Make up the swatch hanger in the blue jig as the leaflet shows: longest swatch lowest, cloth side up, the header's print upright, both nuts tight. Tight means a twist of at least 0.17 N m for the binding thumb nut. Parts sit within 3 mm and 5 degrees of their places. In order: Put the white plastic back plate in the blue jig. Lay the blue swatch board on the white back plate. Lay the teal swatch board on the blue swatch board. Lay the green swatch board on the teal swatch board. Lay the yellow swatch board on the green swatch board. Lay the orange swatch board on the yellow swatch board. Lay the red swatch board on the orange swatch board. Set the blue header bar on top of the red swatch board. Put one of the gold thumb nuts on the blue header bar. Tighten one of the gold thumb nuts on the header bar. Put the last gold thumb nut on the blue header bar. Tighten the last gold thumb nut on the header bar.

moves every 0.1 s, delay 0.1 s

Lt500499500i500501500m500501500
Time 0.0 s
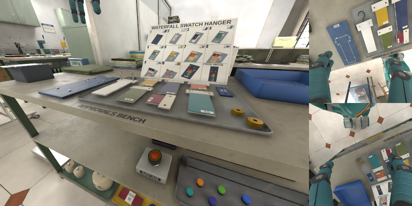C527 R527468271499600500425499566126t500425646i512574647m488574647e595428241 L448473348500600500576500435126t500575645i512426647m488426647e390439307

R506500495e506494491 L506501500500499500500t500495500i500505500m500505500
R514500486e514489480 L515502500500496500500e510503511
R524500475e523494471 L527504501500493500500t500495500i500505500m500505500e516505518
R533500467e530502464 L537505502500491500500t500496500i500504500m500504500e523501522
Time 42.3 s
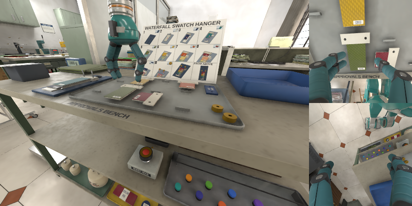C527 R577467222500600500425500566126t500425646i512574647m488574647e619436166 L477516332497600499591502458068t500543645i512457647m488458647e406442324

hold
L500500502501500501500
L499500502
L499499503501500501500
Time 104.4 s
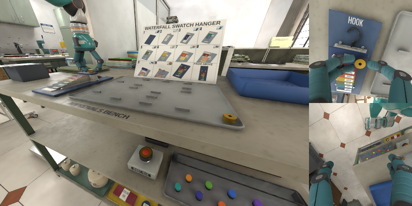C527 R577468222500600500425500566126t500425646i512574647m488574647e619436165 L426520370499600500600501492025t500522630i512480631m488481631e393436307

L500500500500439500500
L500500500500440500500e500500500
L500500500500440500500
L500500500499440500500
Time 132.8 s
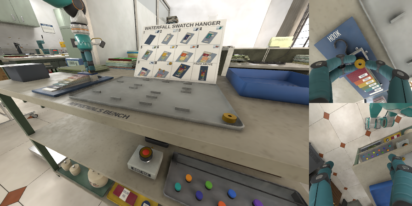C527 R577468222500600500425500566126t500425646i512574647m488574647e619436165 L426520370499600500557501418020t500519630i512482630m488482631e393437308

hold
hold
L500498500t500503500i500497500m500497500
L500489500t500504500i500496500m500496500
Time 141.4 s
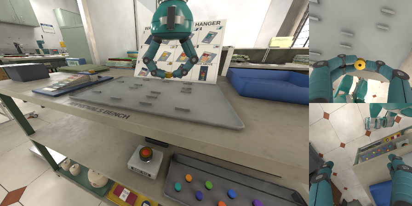C527 R577468222500600500425500566126t500425646i512574647m488574647e619436165 L507514318501600500600499492016t500518628i512485630m488485630e439443340

L463500523500459500500
L463500523500458500500
L463500523500458501500
L464501523500459501500
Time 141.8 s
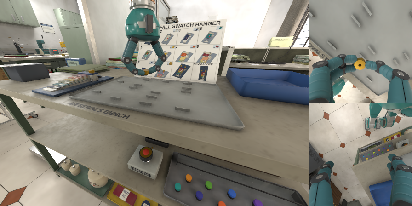C527 R577468222500600500425500566126t500425646i512574647m488574647e619436165 L493514327501600500589499546016t500518628i512485630m488485630e419441333

L464501523500459500500
L464500523500459500500
L463500523500459501500
L464500523500459501500e477499478
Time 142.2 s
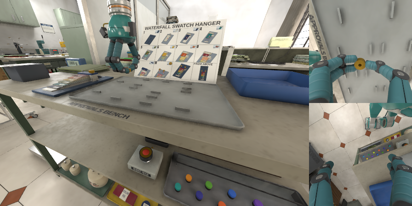C527 R577468222500600500425500566126t500425646i512574647m488574647e619436165 L477514337501600500545500589016t500518628i512485630m488485630e405439322

L464500524500459500500e479501479
L464500523500459500500
L463501523500458501500
L463501523500459501500
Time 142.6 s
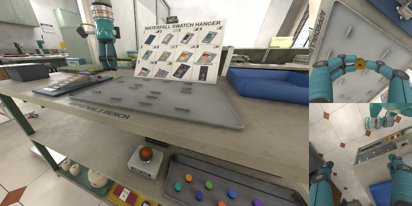C527 R577467222500600500425500566126t500425646i512574647m488574647e619436165 L459515348500600500477500597016t500518628i512485630m488485630e396438313

L464500524500459500500
L464500524500459500500e492501489
L464501523500459500500
L463500523500459501500
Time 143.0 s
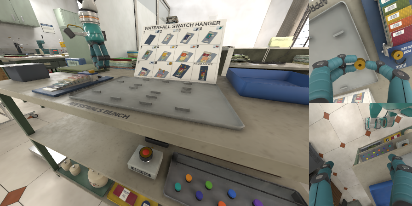C527 R577467222500600500425500566126t500425646i512574647m488574647e619436165 L443515358501600499424501565016t500518628i512485630m488485630e392437307

L463500523500458501500
L464500524500458500500
L464501524501459500500e500500500
L464501523500460501500e501503503
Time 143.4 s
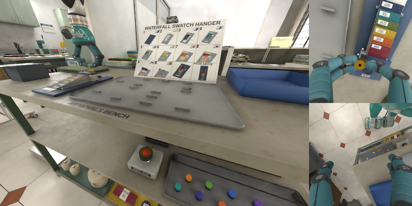C527 R577467222500600500425500566126t500425646i512574647m488574647e619436165 L426515368501600499400501508016t500518628i512485630m488485630e392436305

L467501521500463501500
L472502518500469500500
L480503513500477500500
L487503508500485501500
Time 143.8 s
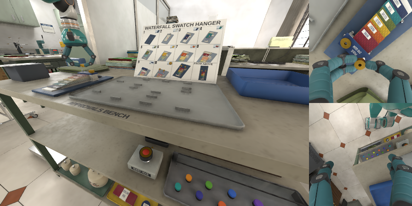C527 R577467222500600500425500566126t500425646i512574647m488574647e619436165 L413515376501600500409500457016t500518628i512485630m488485630e393436307

L494502504501492501500
hold
hold
L501502497
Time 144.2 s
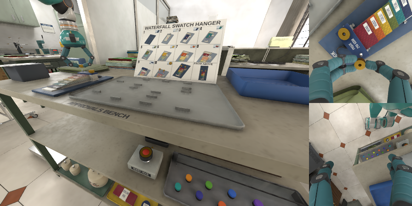C527 R577467222500600500425500566126t500425646i512574647m488574647e619436165 L410516378500600500414500448016t500518628i512485630m488485630e393436308

L502504494
L502505493
L501505495
L501505497
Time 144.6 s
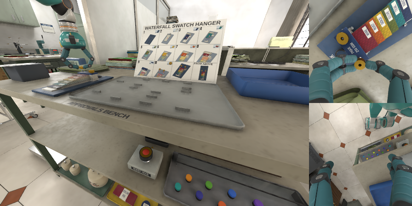C527 R577467222500600500425500566126t500425646i512574647m488574647e619436165 L411518376500600500414500449016t500518628i512485630m488485630e393436307

L500505499
L500503500
hold
L500500500
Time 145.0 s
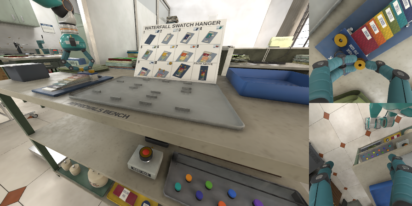C527 R577467222500600500425500566126t500425646i512574647m488574647e619436165 L411520375500600500414500449016t500518628i512485630m488485630e393436307

Lt500496499i500504498m500505497
L500500500500504500500
L500501500500525500500e498504500
L500501500500547500500
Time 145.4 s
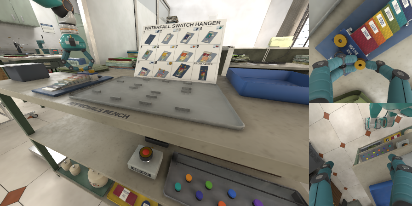C527 R577467222500600500425500566126t500425646i512574647m488574647e619436165 L411520375500600500411500454016t500518629i512485630m488485630e393436307

L500501501500557500500
L500501501500558500500e499504500
L500501501500558499500t500495498
L500500501501559499500
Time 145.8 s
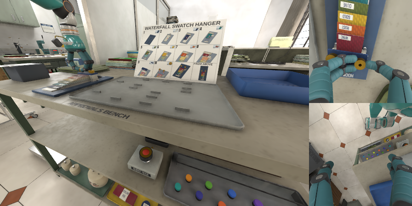C527 R577468222500600500425500566126t500425646i512574647m488574647e619436165 L411520375500600500406500535016t500518629i512485630m488485630e392438307

L500500500501559500500e499502500
L500500500501559500500m500505498
L500500501500558500500e499504500
L500501501500558500500
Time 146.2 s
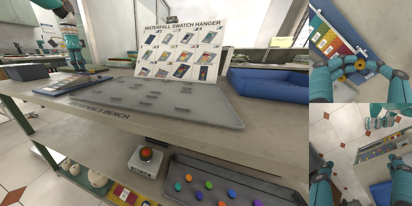C527 R577467222500600500425500566126t500425646i512574647m488574647e619436165 L411520376500600500468500595016t500518629i512485630m488485630e392439307

L500501500501559500500
L500500500501560500500e498503499
L500500500500559500500
L500501500500559500500
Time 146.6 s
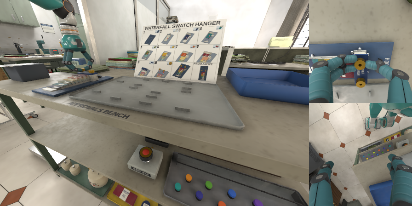C527 R577467222500600500425500566126t500425646i512574647m488574647e619436165 L411520376500600500542500591016t500518629i512485630m488485630e391440307

L500501500501559500500e499503500
L500500500501559500500
L500500500500559500500e498505499
L500501500500559500500
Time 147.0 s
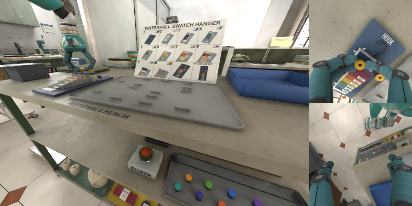C527 R577467222500600500425500566126t500425646i512574647m488574647e619436165 L412520376500600500599500514016t500518629i512485630m488485630e391441307

L500501500500559499500
L500500499500559500500e499502499
L500500500501559500500
L500501500501559499500
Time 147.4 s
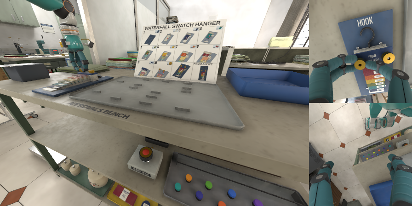C527 R577467222500600500425500566126t500425646i512574647m488574647e619436165 L412520375500600500574500433016t500518629i512485630m488485630e391442307

L499500500500559500500e498504498
L499500500500555500500
L500501500500535500500
L500501500500513500500
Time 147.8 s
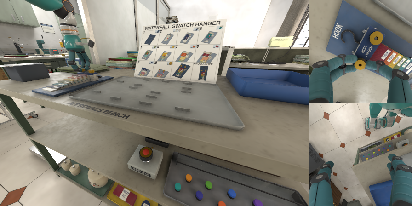C527 R577467222500600500425500566126t500425646i512574647m488574647e619436165 L412520375500600500509500400016t500518629i512485630m488485630e390443306

hold
hold
L500500500500475500500t500496498i500503499m500503499
L500499501500450500500t500499500i500501500m500501500e500499500
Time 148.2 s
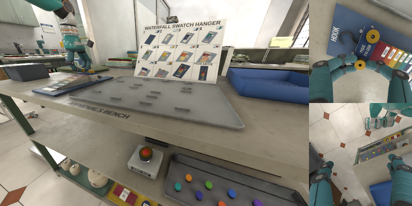C527 R577467222500600500425500566126t500425646i512574647m488574647e619436165 L412520375500600500497500400016t500518629i512485630m488485630e390443306

L500498501500440500500t500501500i500499500m500499500
L500498501500439500500t500502500i500498500m500498500
L500499500499440500500t500503499i500497499m500497499e501499501
L500500500499440500500i500497500
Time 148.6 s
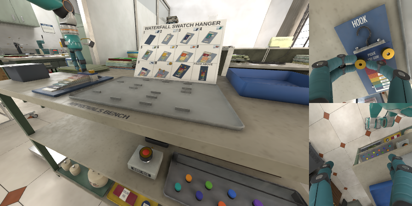C527 R577468222500600500425500566126t500425646i512574647m488574647e619436165 L412520375500600500578500437020t500520630i512484630m488483631e390442306

L500500501500440500500i500498500
L500500501500440500500t500499500i500498500m500498500e501497500
L500500500499440500500t500499501
L500500500499440500500i500499501m500499501e501499501
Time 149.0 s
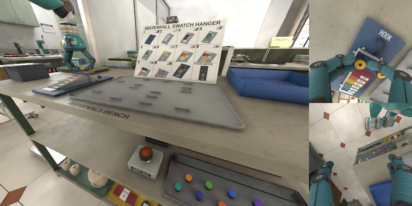C527 R577467222500600500425500566126t500425646i512574647m488574647e619436165 L412520376500600500598500522023t500522629i512481630m488481630e391441307

L500500500500440500500i500499501
L500500500500440500500e500499500
L499500500499439500500
L499500500499440500500
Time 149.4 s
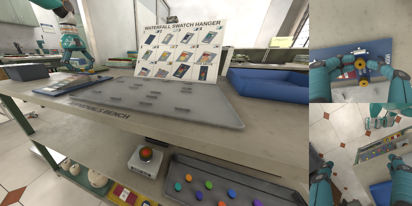C527 R577467222500600500425500566126t500425646i512574647m488574647e619436165 L411520376500600500544500590024t500521630i512480631m488480631e391440307

L500500500499440500500e501498500
L500500500499440500500
L499500500499440500500
L500500500500440501500e500498499
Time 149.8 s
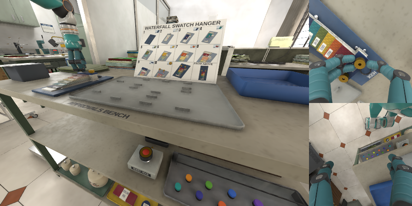C527 R577467222500600500425500566126t500425646i512574647m488574647e619436165 L411520376501600500458500591024t500521630i512480631m488480631e392439307

L500500499500440501500
L500500499499440500500
L500500499499440500500e501499501
L500501500500440500500t500495500i500504500m500504500
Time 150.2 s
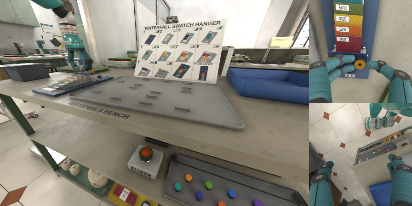C527 R577467222500600500425500566126t500425646i512574647m488574647e619436165 L411520375500600500406500533024t500521630i512480631m488480631e392437307

L500501500500440500500t500497499i500502499m500502499
L500501500499449500500t500493497i500506498m500505498
L501501500500490500500t500489494i500509496m500509496e499502500
L500500500501534500500t500488493i500510495m500510495
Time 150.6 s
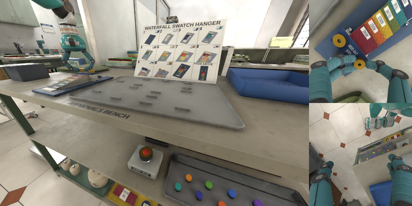C527 R577467222500600500425500566126t500425646i512574647m488574647e619436165 L411520375500600500413500450017t500518629i512483630m488483630e393436307

L500500500500556499500t500491495i500507497m500507497
L500500500500560500500t500492496m500506498e499503500
L500500501501560500500t500492496
L500500500501560500500i500508497
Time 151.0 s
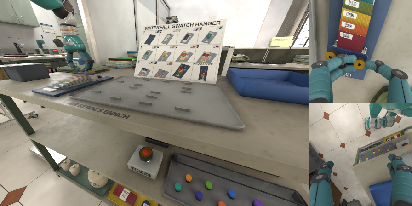C527 R577468222500600500425500566126t500425646i512574647m488574647e619436165 L411521375500600500401500516015t500516628i512484630m488485629e392438307

L500500500500560500500i500507497e499504500
L500500500500560500500t500493496i500506497m500505497
L500500500501560500500t500494497i500506498m500505498
L500500500501560500500m500504498e498503499
